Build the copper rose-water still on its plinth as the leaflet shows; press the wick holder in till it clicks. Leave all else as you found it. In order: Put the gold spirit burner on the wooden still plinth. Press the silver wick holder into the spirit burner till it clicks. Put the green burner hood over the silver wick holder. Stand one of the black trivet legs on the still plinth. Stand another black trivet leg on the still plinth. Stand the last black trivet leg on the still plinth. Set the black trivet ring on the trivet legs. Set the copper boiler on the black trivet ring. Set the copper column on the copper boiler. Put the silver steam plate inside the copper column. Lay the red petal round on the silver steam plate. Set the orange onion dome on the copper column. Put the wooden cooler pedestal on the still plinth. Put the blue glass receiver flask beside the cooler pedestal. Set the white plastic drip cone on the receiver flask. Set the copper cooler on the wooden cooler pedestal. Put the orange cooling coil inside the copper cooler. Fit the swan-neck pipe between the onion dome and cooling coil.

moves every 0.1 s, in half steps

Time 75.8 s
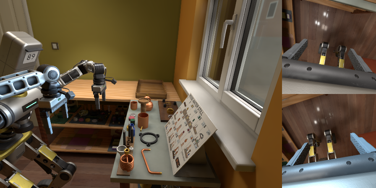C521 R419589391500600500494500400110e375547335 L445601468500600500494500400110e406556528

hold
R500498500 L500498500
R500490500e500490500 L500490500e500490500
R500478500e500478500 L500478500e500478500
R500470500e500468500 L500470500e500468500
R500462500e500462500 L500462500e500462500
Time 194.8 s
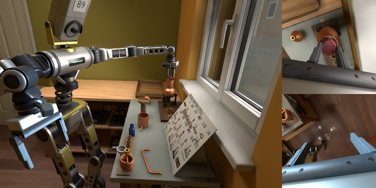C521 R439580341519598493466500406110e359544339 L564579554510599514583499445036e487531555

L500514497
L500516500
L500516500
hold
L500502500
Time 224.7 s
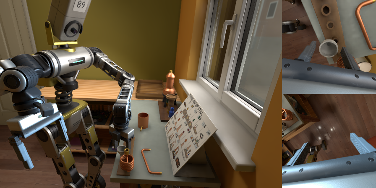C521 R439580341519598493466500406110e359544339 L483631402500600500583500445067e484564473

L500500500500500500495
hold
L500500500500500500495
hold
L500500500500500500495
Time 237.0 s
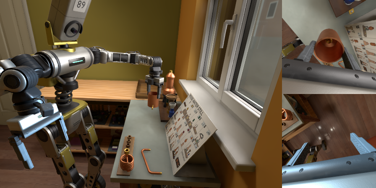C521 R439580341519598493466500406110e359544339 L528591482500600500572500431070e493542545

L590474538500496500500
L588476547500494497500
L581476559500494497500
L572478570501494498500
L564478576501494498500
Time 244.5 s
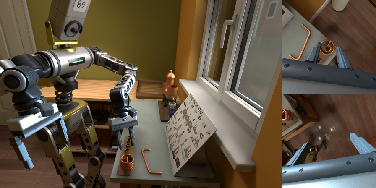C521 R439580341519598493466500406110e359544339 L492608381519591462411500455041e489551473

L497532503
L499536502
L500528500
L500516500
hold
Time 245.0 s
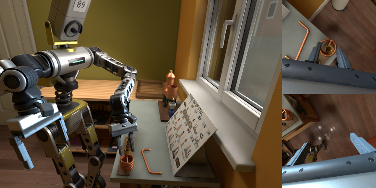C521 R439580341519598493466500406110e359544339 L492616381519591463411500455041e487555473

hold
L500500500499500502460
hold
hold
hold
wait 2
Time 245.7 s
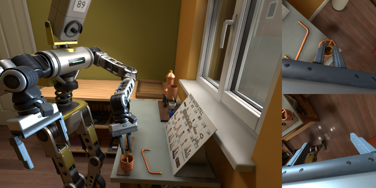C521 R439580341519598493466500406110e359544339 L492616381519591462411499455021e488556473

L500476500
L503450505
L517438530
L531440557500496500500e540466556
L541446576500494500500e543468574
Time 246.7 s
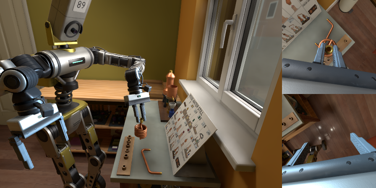C521 R439581341519598493466500406110e359544339 L507593411521590463413499450021e501544503

L550464588500496500500
L550464588500494500500
L547466588500494500500
L545466587502496501500e490478575
L547464585503496500500e486476577
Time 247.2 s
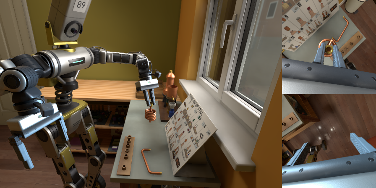C521 R439580341519598493466500406110e359544339 L520584435522591464416499446021e500539527

L548464586501494498500e481484573
L547466588500494500500e477488572
L548464586500496500500e476482563
L548466586500494500500
L548464586500494500500
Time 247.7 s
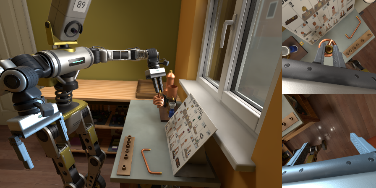C521 R439580341519598493466500406110e359544339 L533574459524591465418499442021e494535545

L548466586500494500500
L548464586
L547464588500496500500
L547464588500494500500
L547466588501494498500
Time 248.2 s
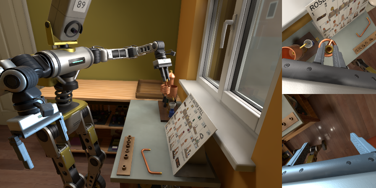C521 R439580341519598493466500406110e359544339 L545564484525591466421499438021e487533556

L548466586501494498500e485484519
L548468586500494500500
L547468585500496500500
L547474585500496500500
L543482580500494500500
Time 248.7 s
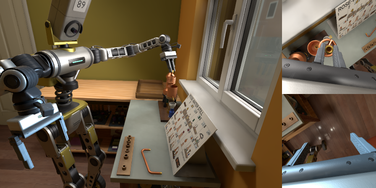C521 R439580341519598493466500406110e359544339 L558556507527591467424499435021e484530559

L531500557
L517516532501498498500
L509516515
hold
hold
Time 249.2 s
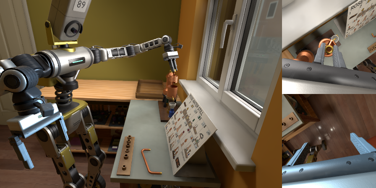C521 R439580341519598493466500406110e359544339 L563558516528591468425499434021e484531559

hold
hold
L500502497
L500506497
L500512497
L500514500
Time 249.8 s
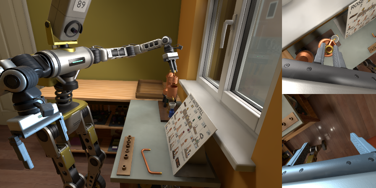C521 R439580341519598493466500406110e359544339 L563560516528591468425499434021e484531559

L500518500
L500522500
L500526500
L500526500
L498528499
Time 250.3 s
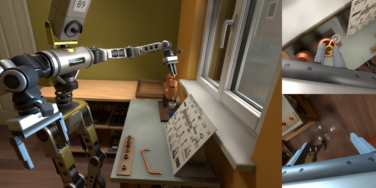C521 R439580341519598493466500406110e359544339 L563567516528591468425499434021e483533560

L498528499
L499530502
L499528502498500499500e492502509
L500528500
L500526500
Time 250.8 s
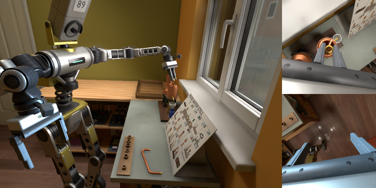C521 R439580341519598493466500406110e359544339 L563575516528590467425499434021e482535562

L500526500
L500522500
L500518500
L498516499
hold
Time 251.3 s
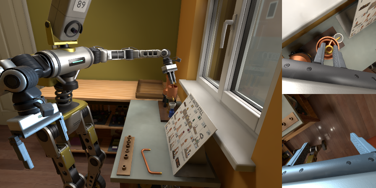C521 R439580341519598493466500406110e359544339 L563580516528590468425500434021e481537562

hold
L500502500
hold
L500504500500500500521
hold
hold
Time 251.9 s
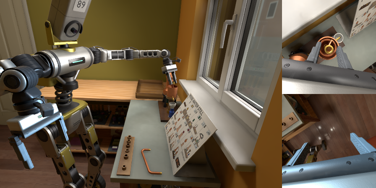C521 R439580341519598493466500406110e359544339 L563581516528590468425500434042e481537562

hold
hold
hold
hold
R503496503500502500460 L500494500
R517480511502508501460 L497466500502500501500
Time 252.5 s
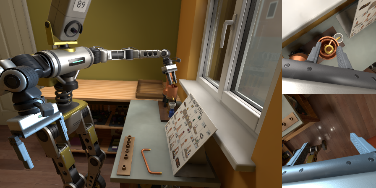C521 R439580341518598493466500406102e359543339 L563580516528590468425500434042e481537562

R536468522502516504460 L490438502
R559490536502524504460 L461438509505500504500
R576526547502528504469e591420474 L429460520506500505500
R580548553503528505500e609434481 L409498526508500506500
R580558553503528505500 L402532525506500508500
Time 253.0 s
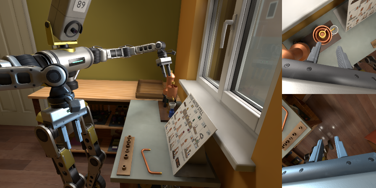C521 R455582351512599492446500416031e380525333 L549569519526593472425501433042e474534569

R580562550503528503500 L403552524506500508500
R577564548503528503500 L404560525506502508500
R576564549505528504500 L406562523506502508500
R576562549506528502500 L407562522506500508500
R577562548504528501500 L407560522506500508500
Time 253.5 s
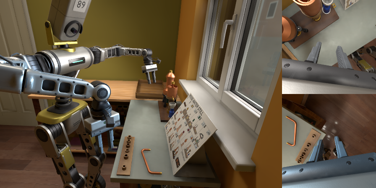C521 R476599365506600493426499433031e413521337 L523585526520596478425500433042e454533580

R579564549504528501500 L407560525508500506500
R579564549506528502500e598528547 L408560523508500506500e434490518
R577564548506528502500 L411558523506502508500
R577564548504526501500 L424550520
R577566548504526501500 L438540516505500504500
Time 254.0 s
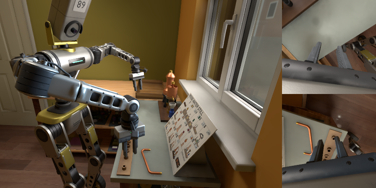C521 R497616379501600496411499454031e439530351 L499600531514598484425500434042e437529585

R576568547504528501500 L465522508
R568570543506528499500
R554566532504522498500 L500500500499500502500
R534560518503514500500
R515536507
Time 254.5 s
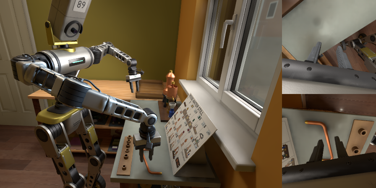C521 R512634390499600500403499474031e452546369 L495603532513598485425500434042e435528585

R504512501
hold
hold
R503518497500502500500
R505534494498502499500
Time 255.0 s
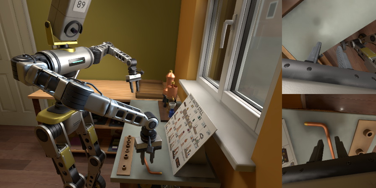C521 R513638390500600500403500476031e453548370 L495603532513598485425500434042e435528585

R504536498
R501528498
R500516500
R500506500
hold
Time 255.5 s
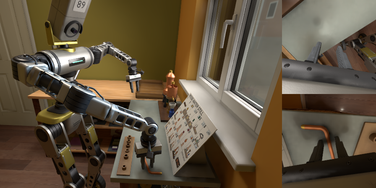C521 R514643389500600500403500476031e453552373 L495603532513598485425500434042e435528585

R500500500500500500469
hold
hold
hold
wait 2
R500474500502506501500 L521500484505508488489
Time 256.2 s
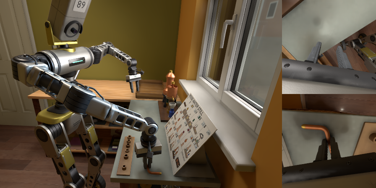C521 R514643389500600500403500476010e453552373 L495603532513598485425500434042e435528585

R499444504502512504500 L545500467511514478500
R499420514502522510500 L553500458513516472500
R494410526503530513500 L553500458513516472500
R493410543501534514500 L554498459511518470500
R492418560503536515500e513450519 L553496458511518470500
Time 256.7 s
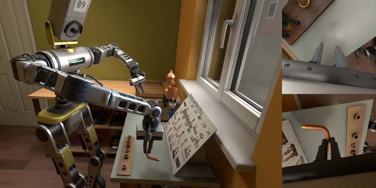C521 R513623395492600502400492498010e454541371 L509603522535593492419526447031e448532582

R490432575503534515500 L552496455513516472500
R491444583501534514500 L552498455512516473500
R491456593503536513500 L547498453512518473500
R490464598504536514500 L539496449513518472500
R490468598504534514500 L533496444511516470500
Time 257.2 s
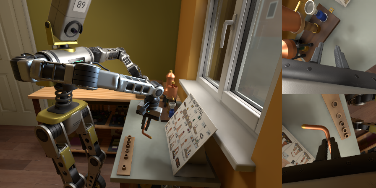C521 R510608419481598509407479530010e459534381 L522602509557582495422552465031e463538576

R491470596501532514500 L528496440511516470500e553524464
R493474587501528511500 L517496439513518472500e551524459
R493478572502520507500 L508494437513518472500e550526455
R495488537 L498494436513516472500
R498496512502502501500 L491494436511516470500
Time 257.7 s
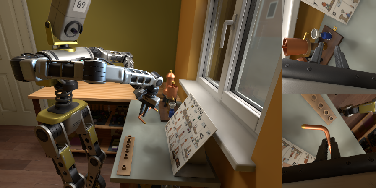C521 R507602439475596515418471549010e462533392 L526601492576565493435575484031e477545565

L481496438511518470500
L477494440512518473500
L475494443512518473500
L473494442513516472500
L473496442513516472500
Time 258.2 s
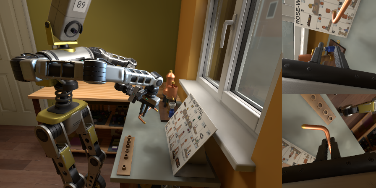C521 R507602439474595515418470549010e462533392 L520599476589544486456590503031e486556551

L473494442512516473500e523532441
L472496443509514476500e520528441
L475496448507512482500
L484498469505506491500
hold
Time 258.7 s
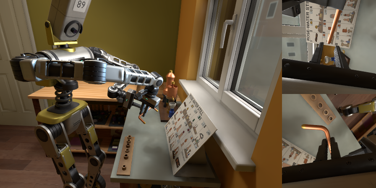C521 R507602439474595515418470549010e462533392 L514598462594528479474596515031e490564538

hold
hold
L515506497
L529510496498502499500
L538512495
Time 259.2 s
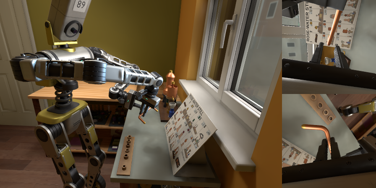C521 R507602439474595515418470549010e462533392 L517599461594528478475596515031e490563538

L536510494
L529508493
L521506494
L511504496
hold
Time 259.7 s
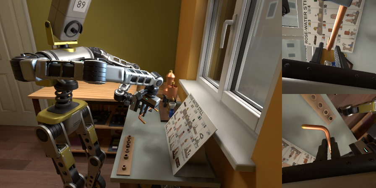C521 R507602439474595515418470549010e462533392 L524602460594528478475596515031e490562538

L500500500
L500500500500500500470
hold
hold
hold
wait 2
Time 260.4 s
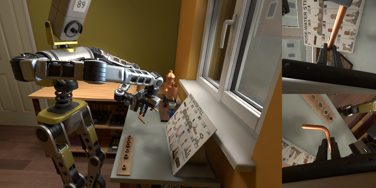C521 R507602439474595515418470549010e462533392 L524602460594528478475596514010e490562538

R500500500500500500521
hold
hold
hold
R504484498
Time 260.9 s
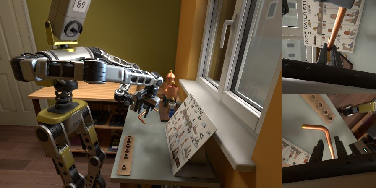C521 R507602439474595515418470549031e462533392 L524602460594528478475596515010e490562538

R511456493
R511432478497500495500 L511494506502498504500
R504422454493500486500 L526486519505496509500e506470515
R494426441490500484500 L544474531509492518500
R489440441491500485500 L561466542512488523500
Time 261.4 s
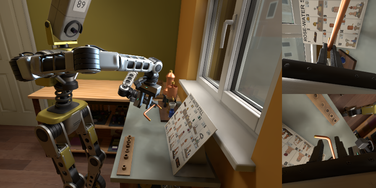C521 R508583429484598510416481550031e459521384 L531598465591538484465592518010e491557541

R487462459493500489500 L570462550514486527500
R495484481 L575460554514484527500
R498498496 L574458555514484527500
L572458557516486528500
L568456559516486528500
